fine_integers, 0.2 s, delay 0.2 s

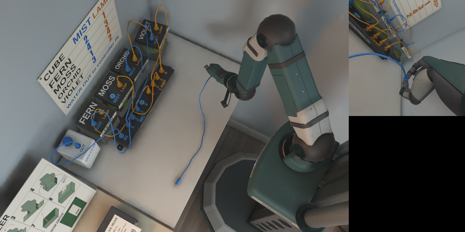R 483 -195 131, 26 -35 -90, 94 -13 32, 2, tips 17 34 107, 19 57 109, 6 45 62. Base. Camera 253 470 1361, 19 -31 -93, -83 -56 2
48268,-19462,13092,20707,17157,-403,218,1719,3404,10650,1858,5707,10889,637,4536,6238,0,0,0

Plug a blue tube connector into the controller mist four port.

51891,-10097,14437,23054,16961,3712,0,1939,5031,9718,2180,4138,9831,640,4466,6291,2,1,-1
